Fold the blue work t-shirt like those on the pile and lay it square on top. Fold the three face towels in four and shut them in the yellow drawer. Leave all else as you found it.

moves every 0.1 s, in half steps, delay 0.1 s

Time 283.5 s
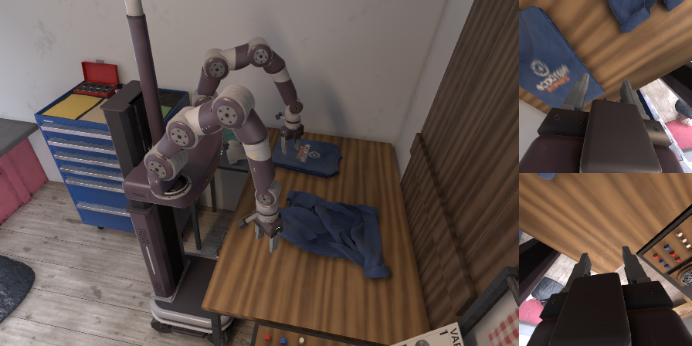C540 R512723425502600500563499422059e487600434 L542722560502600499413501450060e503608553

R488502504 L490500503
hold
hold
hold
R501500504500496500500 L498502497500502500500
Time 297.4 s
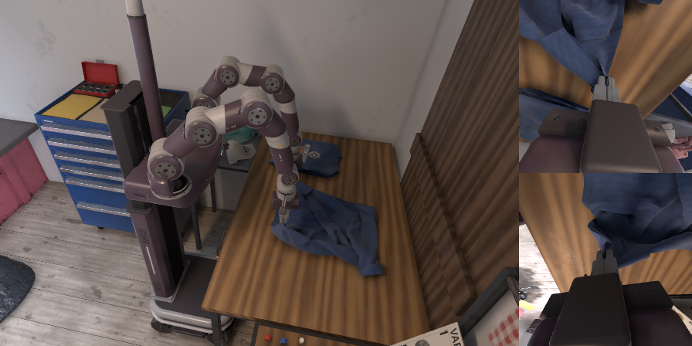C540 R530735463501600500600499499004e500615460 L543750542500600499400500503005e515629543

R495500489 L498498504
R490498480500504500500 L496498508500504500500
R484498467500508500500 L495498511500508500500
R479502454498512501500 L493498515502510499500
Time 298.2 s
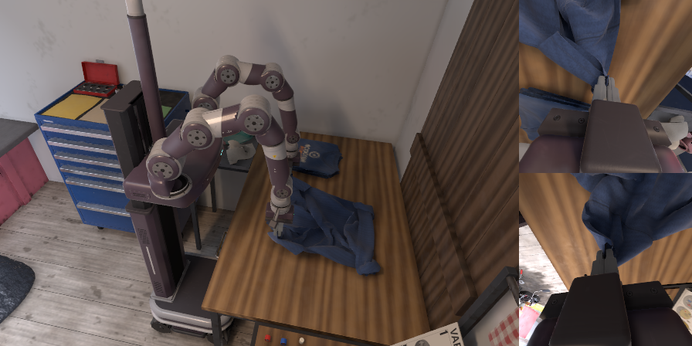C540 R523737447500600501599500485004e500614449 L541751548500600500401500515005e515629546

R469512441498516501500 L484496522502514499500
R470514442498516501500 L483498520500516500500
R470514445498516501500 L480500520500518500500
R468516449497516500500 L477500519500518500500
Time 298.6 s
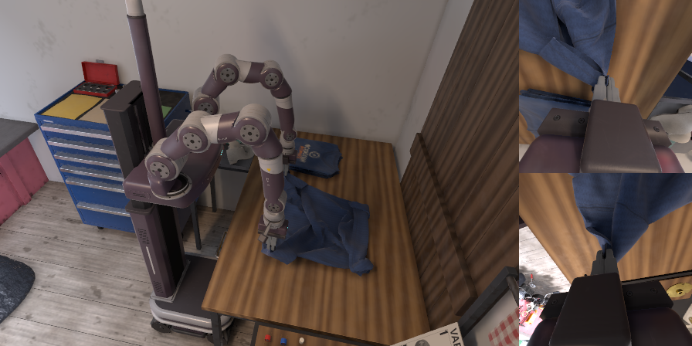C540 R517740434499600500596501473004e499616439 L538750553500600500404500526005e514628550

R462520451497516500500 L477502519500520500500
R457524455500516500500 L475506520500522500500
R454526457500516500500 L470508520501520502500
R452530458499516498500 L467510519502520499500
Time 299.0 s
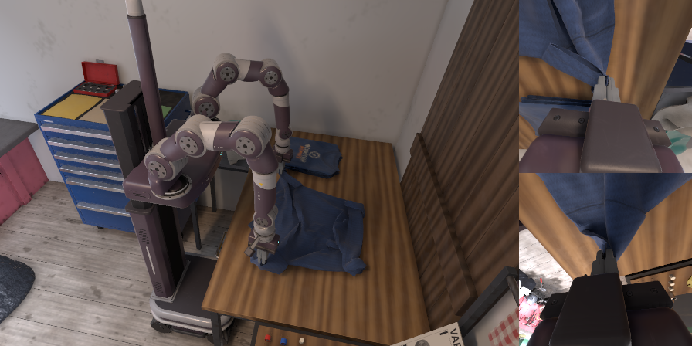C540 R509746423500600500592501462004e498619429 L533752557500600500409500541005e513628553

R449534463500516500500 L467510519502522499500
R453530470500516500500 L470510517500518500500
R462524475499512498500e493514480 L475510513500514500500e492508513
R472518486497508500500 L481506511500512500500e491508509
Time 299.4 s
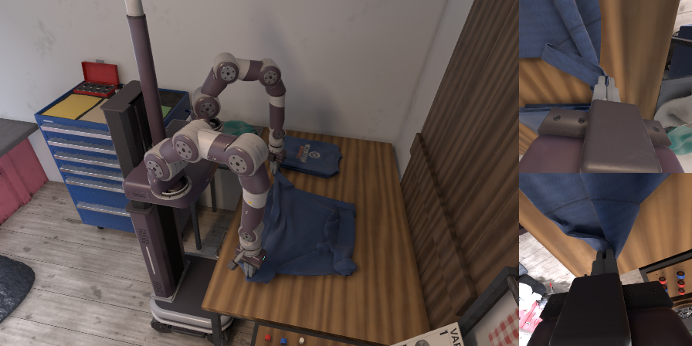C540 R499753416500600500587500451004e495625419 L526754561500600500416500554005e512629557

R480512493498506501500 L488502507500508500500
R489506495 L492500503
Re462506515 L497500502
Re464502519
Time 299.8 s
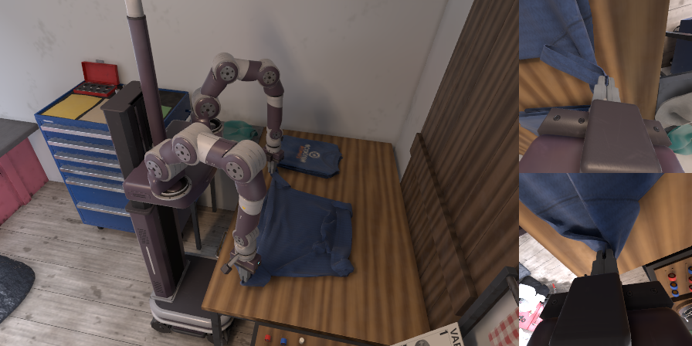C540 R495755414500600500586500448004e494628415 L524755562500600500419500558005e511630558

Re464502519 L498498501
Re463502517
Re463502517
Re463502517
Re463502517
Re463502517
Re463502517
Re463502517 L498498501
Re463502517
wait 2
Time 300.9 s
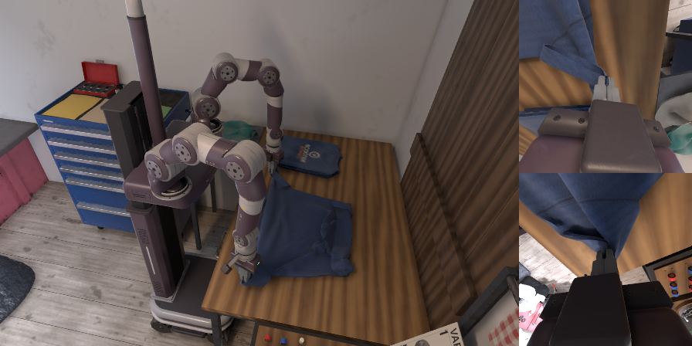C540 R495755414500600500586500449004e494628415 L524755562500600501419500558005e511630559

R497498500
hold
R498498497 L498500501
R495500494 L500500503
R496500491 L498498504
R495500489 L498498504
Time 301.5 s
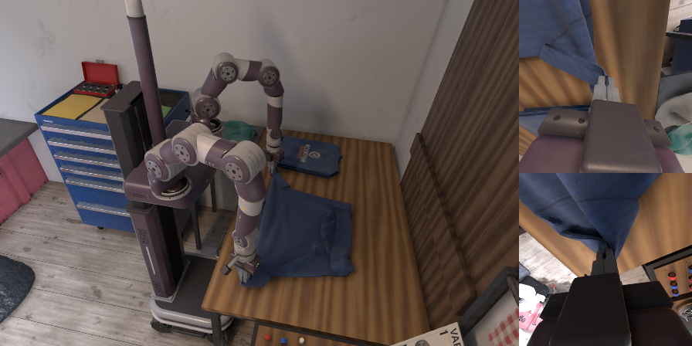C540 R495755413500600500586500448004e494629415 L524756563500600501419500558005e511630559

R495500489
R495500489 L497500502
R495500489 L498500504
R496500491
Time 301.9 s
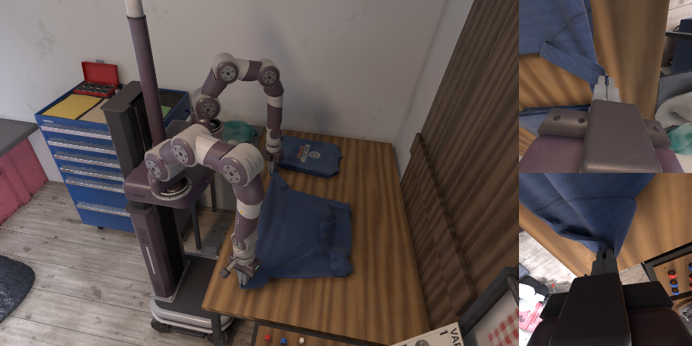C540 R494756410500600500586500449004e493629412 L524756563500600501419500558005e511630559

R494498492 L498500504
R493498490
R495500489
R495500489 L498498504
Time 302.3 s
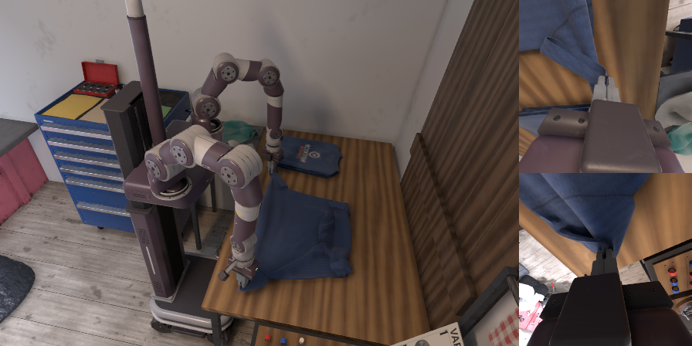C540 R494756408500600500586500449004e491629411 L524756564500600500419500558005e511630560

R495500489
R497500490 L498500504
R497500490 L498500504
R495498489
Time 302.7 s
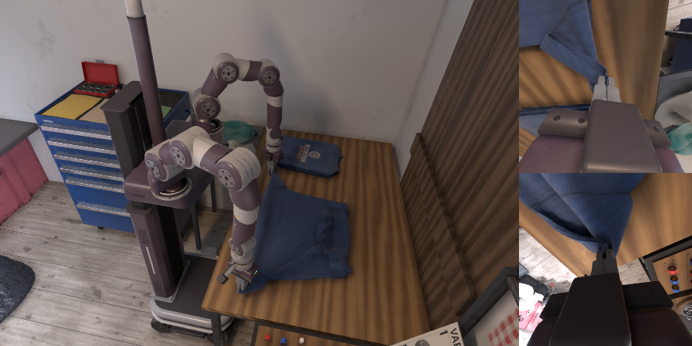C540 R493756406499600500586500449004e490629409 L523756564500600500419500558005e511630560

R495498489 L500498503
R495500489 L499500506
R495500489
R499498506 L499496498
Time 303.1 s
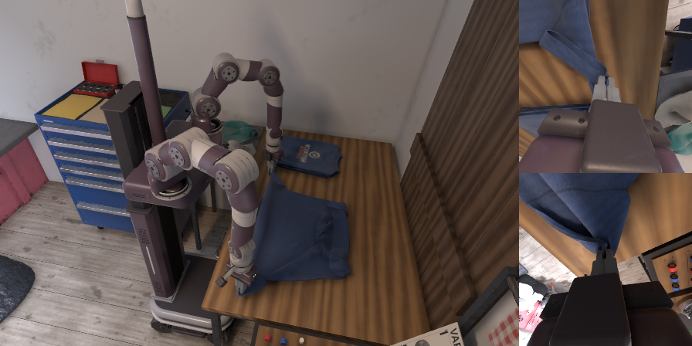C540 R492756403500600500586500449004e489629407 L523756565500600500419500558005e511631561

hold
L500498500
hold
hold
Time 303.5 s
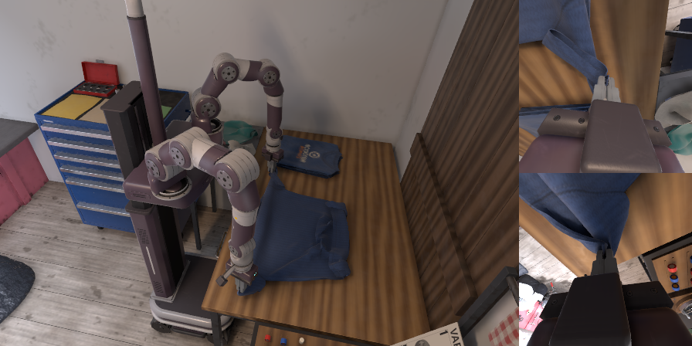C540 R493756404500600500586500448004e490629407 L524756564500600500419500558005e511630561

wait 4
R496494501 L497492502
R494486502 L494484502
R490474503 L488474504
R482462503502500499500 L485464506500502500500
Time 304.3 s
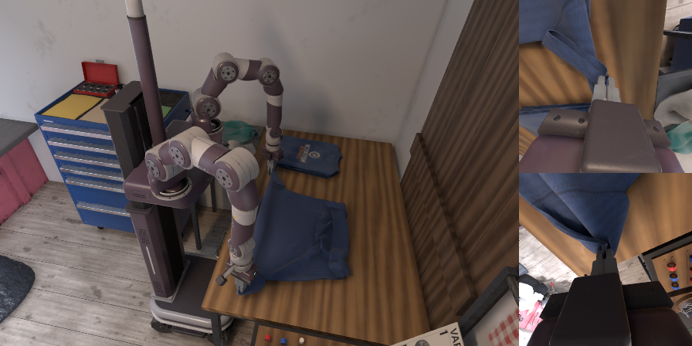C540 R492755404500600500586500448004e489628407 L523755564500600500419500558005e510629560

R474450504 L478450506
R468442506 L470440507498500501500
R465440506 L466438508
R463442507 L464442509
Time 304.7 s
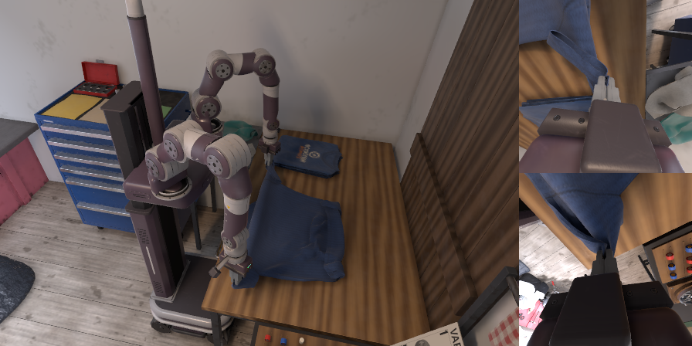C540 R487745405501600500586500449004e483618409 L518744565500600500419500559005e505619561

R460444507 L461444511
R460446507 L458448511
R463454507 L463456510
R469464505 L469466508
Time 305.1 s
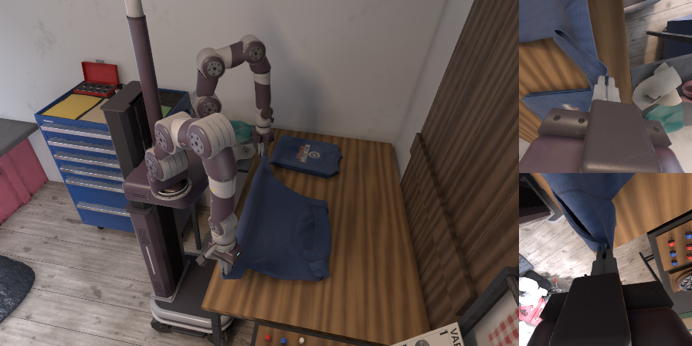C540 R479732407500600500586500449004e474606411 L510732567500600500419500559005e495607561

R477478502 L478478506
R486486501 L486486505
L492494503
hold
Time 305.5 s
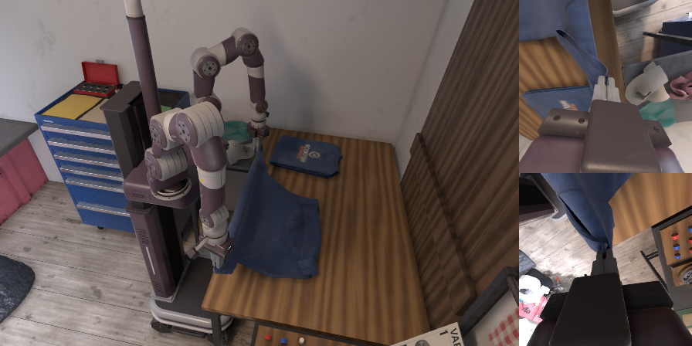C540 R473727408500600500586500449004e469601413 L505727568500600500419500559005e489602561

hold
R499496498
hold
hold
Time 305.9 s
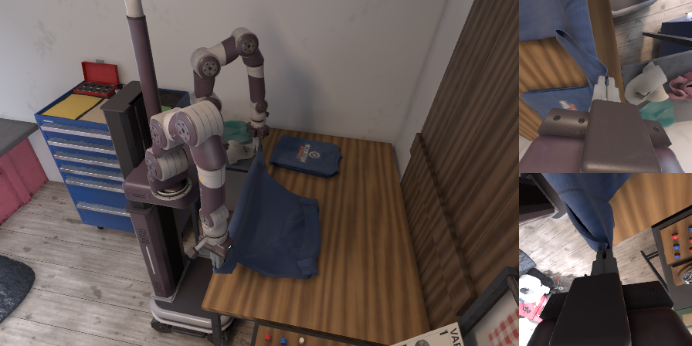C540 R473727408500600500586500449004e469600413 L505727568500600500419500559005e489602561

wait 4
L498498501
hold
R500494500 L498494501
R500484500e504486495 L498486501e496488498
R499472498e504474492 L498474501e497476500
R499462498e501464494 L498464501e501464502
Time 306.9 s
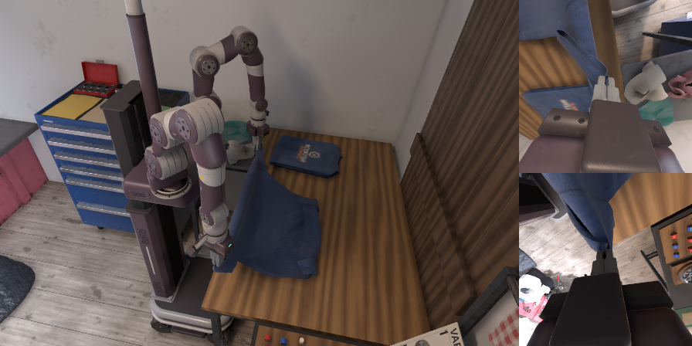C540 R474725408500600500586500449004e469599413 L505724568500600500419500559005e488601561

R499452498e497454500 L498454501e501454502
R500444500e497446502 L498444501e497446500
R498440501e495442504 L498440501e492444496
R499444498e495446504 L498446501e493448498
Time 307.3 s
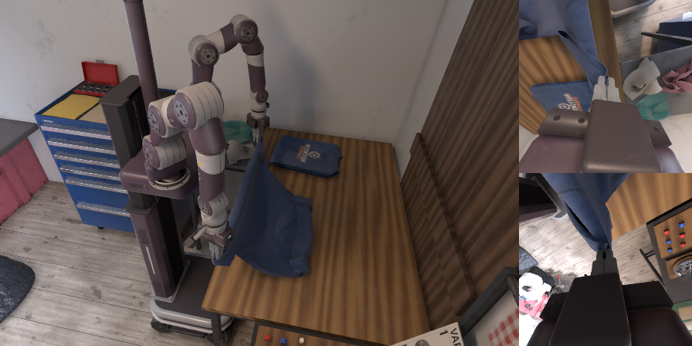C540 R474714408500600500586500449004e469589413 L505714568500600500419500559005e488591561

R499454498e497456500 L497454502e498456501
R500458500e499458498 L498458501e501458502
R500454500e498456501 L498456501e500458500
R499454498e498456501 L498456501e500456500
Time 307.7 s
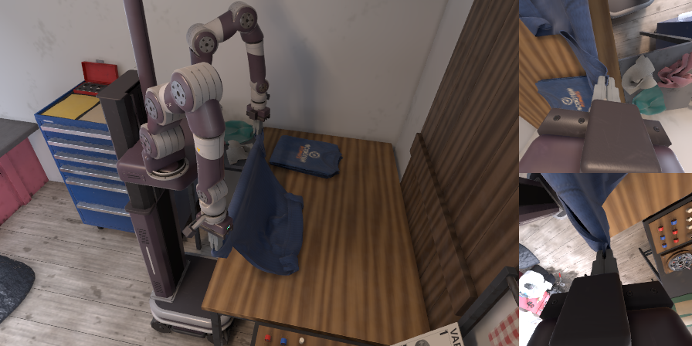C540 R474704408500600500586500449004e469578413 L505703568500600500419500559005e487580560

R499454498e497456500 L498456501e500456500
R499456498e498458501 L498456501e500458500
R499458498e498460501 L500458503e501460502
R500458500e498460501 L500458503e500460500
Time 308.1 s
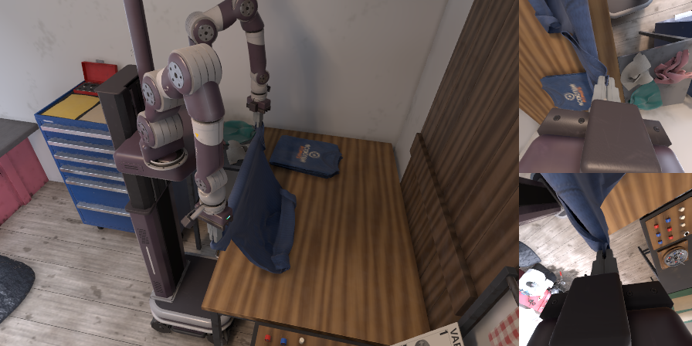C540 R474694408500600500586500449004e469569413 L505694568500600500419500559005e487571560

R500458500e498460501 L498460501e500460500
R499464498e499466498 L498468501e505466504
R497476500e501478494 L498478501e508476504
Re502490496
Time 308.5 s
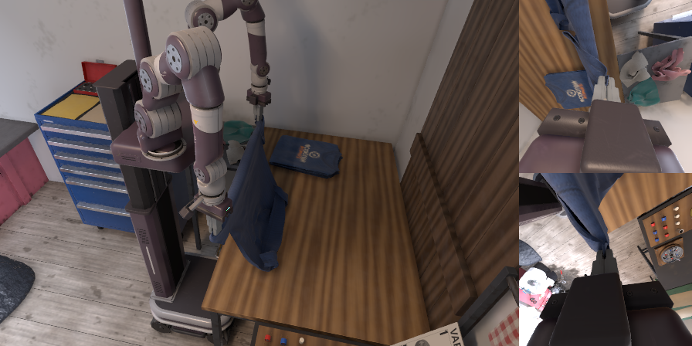C540 R474686408500600500586500449004e469560413 L505686568500600500419500559005e488563561

hold
hold
hold
hold
B503500500
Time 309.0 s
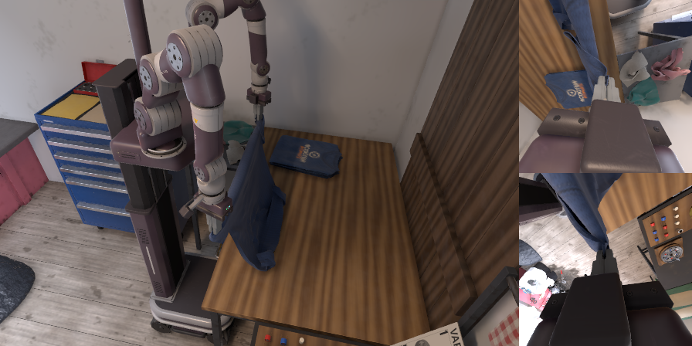C540 R474686408500600500586500449004e470559412 L505686568500600500419500559005e489561561

B513500500
L501498502 B527500501
B540500502
B547501502
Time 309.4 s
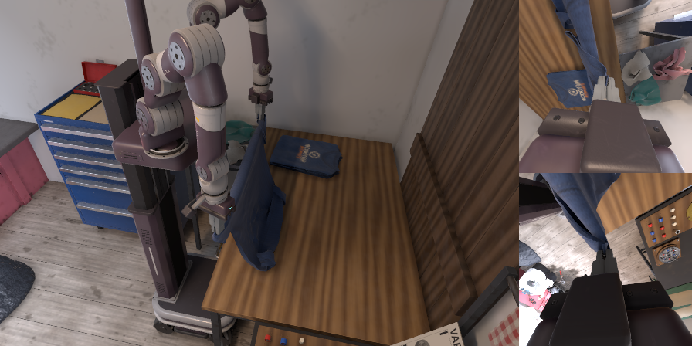C540 R477685407501600500586499449004e476559411 L508685568500600499419501559005e494561560

B550501501
B546500501
B537500501
B524500501
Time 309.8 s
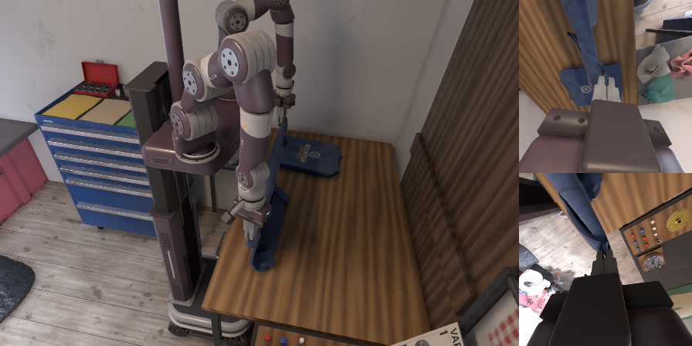C540 R502686403499600500586501449004e497559407 L532686564499600500419499558005e515561556

hold
hold
hold
hold
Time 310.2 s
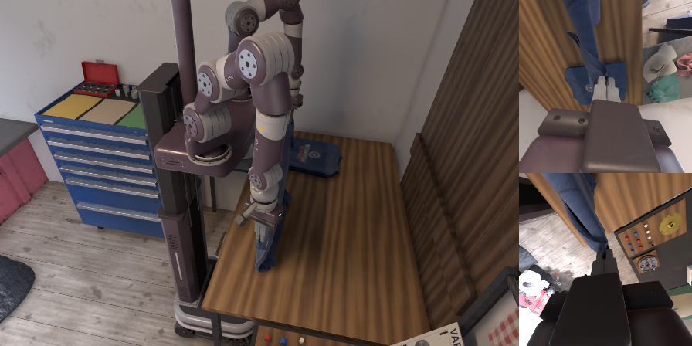C540 R506686402500600500586500449004e502559406 L537686563500600500419500558005e520561555

hold
hold
hold
hold
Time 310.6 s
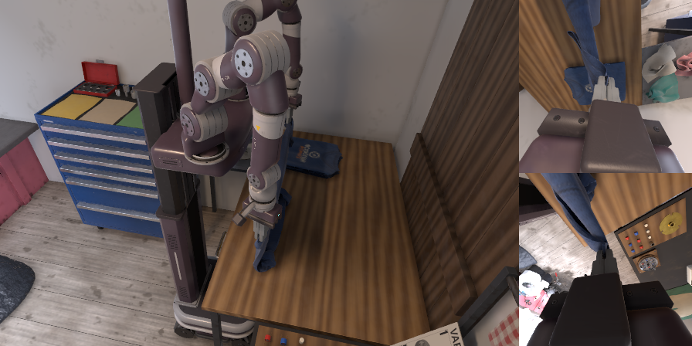C540 R507686402500600500586500449004e503559406 L537686563499600500419500558005e520561555

hold
R494498502 L494498502
hold
R502498499
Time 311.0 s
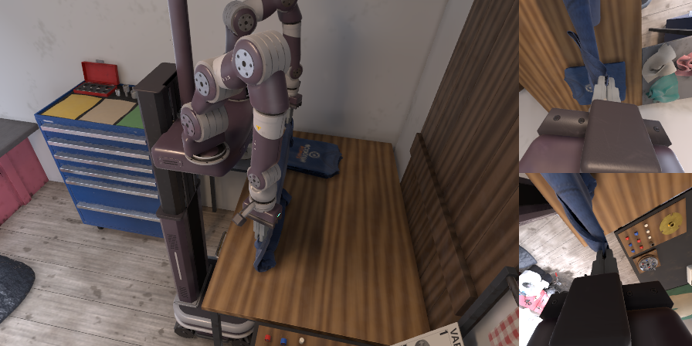C540 R506686402500600500586500449004e503559406 L536686563500600500419500558005e520561555

hold
hold
L498498501
hold
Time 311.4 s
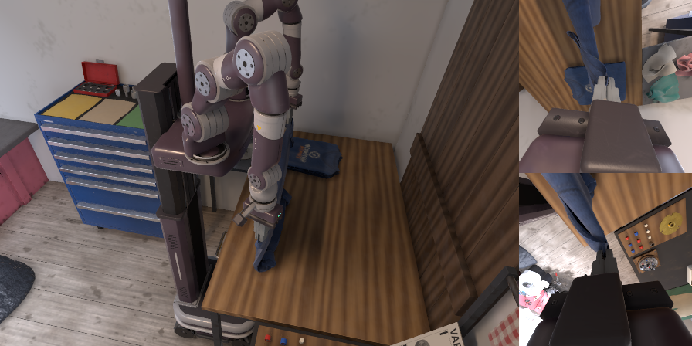C540 R507686402500600500586500449004e503559406 L537686563500600500419500558005e520561555

hold
hold
hold
hold
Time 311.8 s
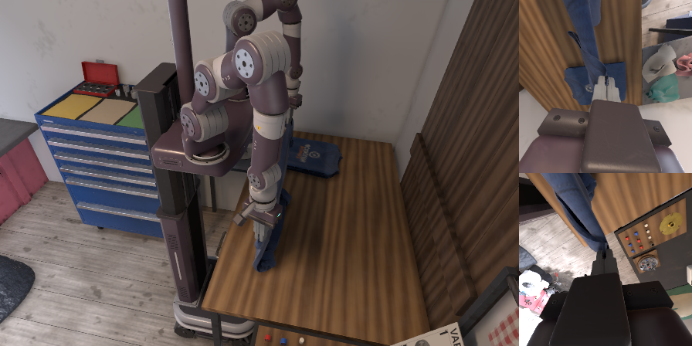C540 R507686402500600500586500449004e503559406 L537686563500600500419500558005e520561555

hold
hold
hold
hold
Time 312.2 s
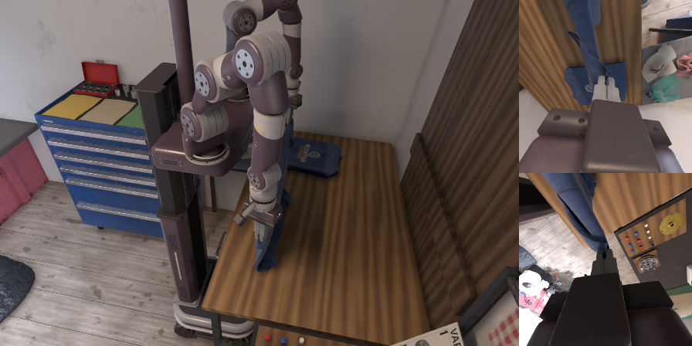C540 R507686402500600500586500449004e503559406 L537686563500600500419500558005e520561555

hold
hold
hold
hold
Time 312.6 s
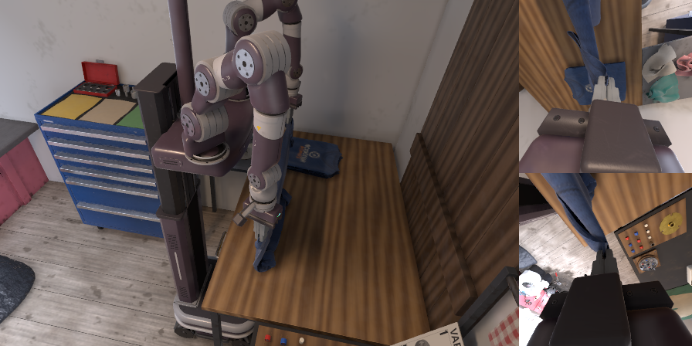C540 R507686402500600500586500449004e503559406 L537686563500600500419500558005e520561555

hold
R506492498 L504494499
R513486498 L513488498500498500500
R521480495 L523480498500494500500
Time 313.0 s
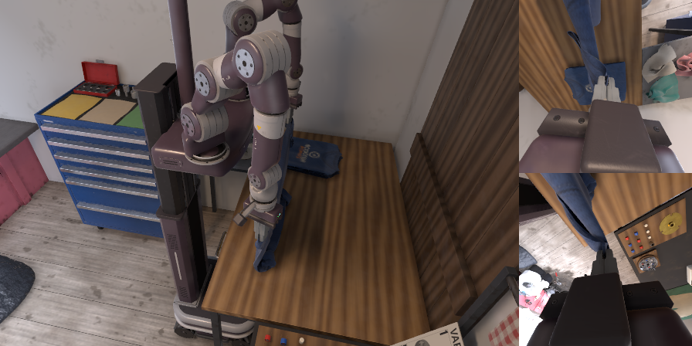C540 R507685402500600500586500449004e503559407 L537685562500600500419500558005e520561555

R529474492 L529474496500494500500
R540464491 L540464491500492500500
R556450489 L556450489500488500500
R565438487 L568440488502486499500
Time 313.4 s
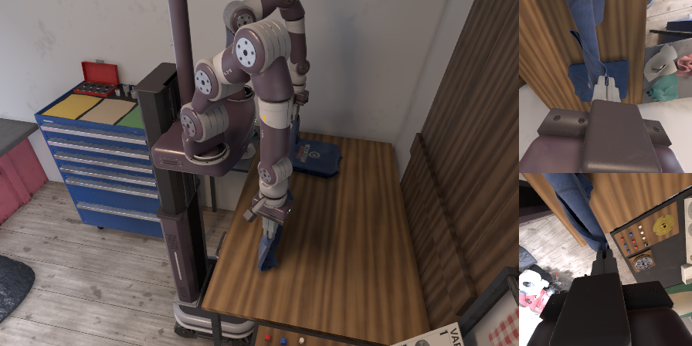C540 R514680400500600500586500449004e502555412 L544680561499600500416500554005e520558552

R569434487 L571436485500486500500
R569434487 L569434487500486500500
R567434486 L569434487499486498500
R567432486499502498500 L567434486499486498500
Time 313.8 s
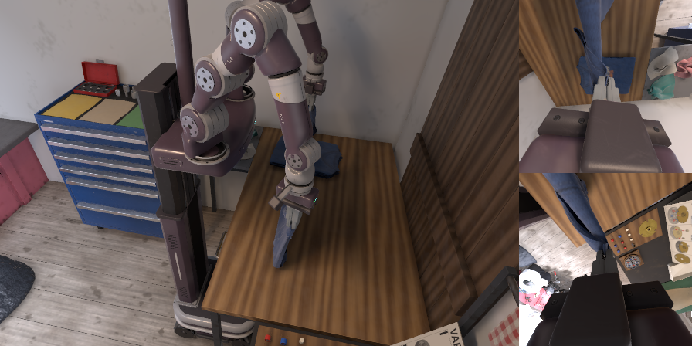C540 R529666398500600500586500449004e501549419 L560666558500600500411499545005e519553547

R565430487499502496500 L564432486499486496500
R564430486499500488500 L564430486496486488500
R565430485495500476500 L567430486494486478500
R567428486494502468500 L567428486490488470500
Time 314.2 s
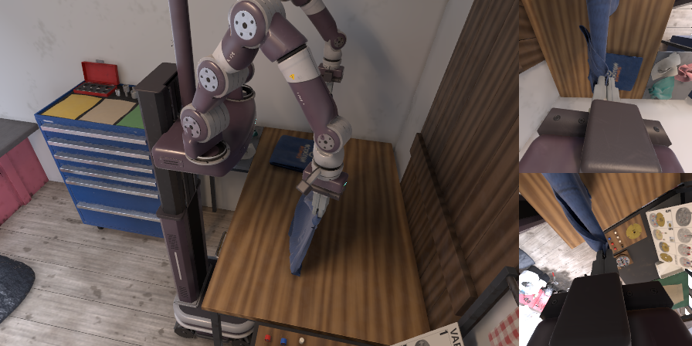C540 R544651395503600499586497449004e499546423 L575651555504600499407504535005e519550545

R567424486492500466500 L565426487488488467500
R564422486492500466500 L566424489490488465500
R564422486493500463500 L563424488490490465500
R561426485492500466500 L559426489491490467500
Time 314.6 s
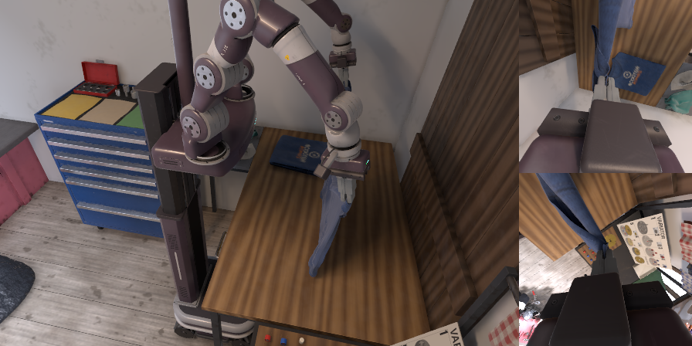C540 R559635392527596495582474449004e494543427 L590636552527596494407528525005e514547544

R548438487494500472500 L549438492493490473500
R534454492495500479500 L534454492493494480500
R521468495497502485500 L519468496495496486500
R510480497 L510480500499498491500
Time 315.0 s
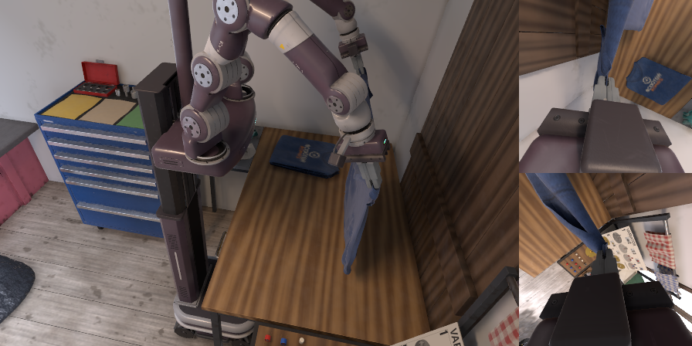C540 R570623390546588491575456451004e491541429 L601623550546588491414547518005e511545543

R502490499499500496500
hold
hold
hold
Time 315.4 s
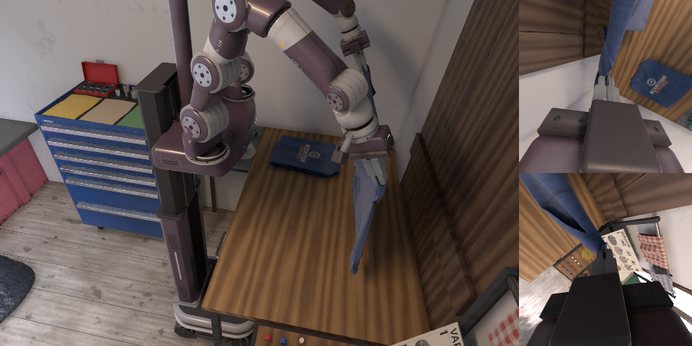C540 R571620390549586491573453451004e491541429 L602620550549587490415550517005e511545543

R506498498499500498500 L506498501500498497500
R516498495498500497500 L518498497499498496500
R533498491496500491500 L534498492499500491500
R551500488497500485500 L549500492497500485500
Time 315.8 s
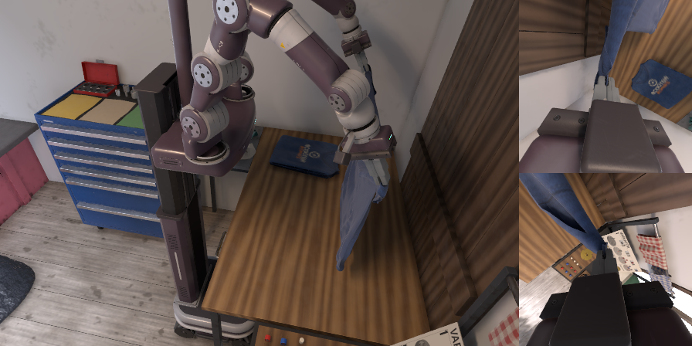C540 R573620389550586490573452451004e492542429 L604620549551586490416551516005e512545543

R564502486496502481500 L565504490496500481500
R573506484495502476500 L574506486495500476500
R571510485493500473500 L573508484496500474500
R564512486493500473500 L565514487496498474500
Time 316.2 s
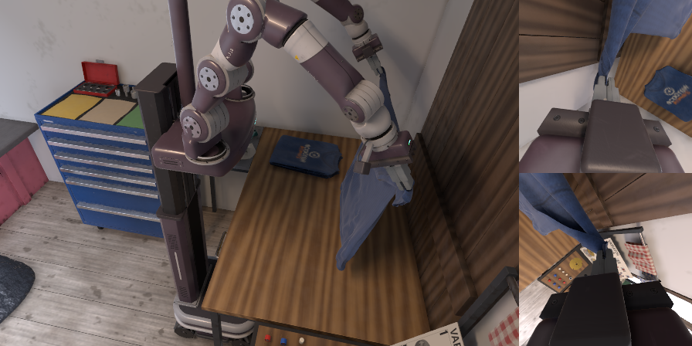C540 R588622386561579488566442452004e499546425 L619621547561578488423562515005e520550544

R555520487495500476500 L556522492495498476500
R548532487495502484500 L547532493497498482500
R536548489496502488500 L537546493499500488500
R522562494e520526490 L524560495500500493500e522566499
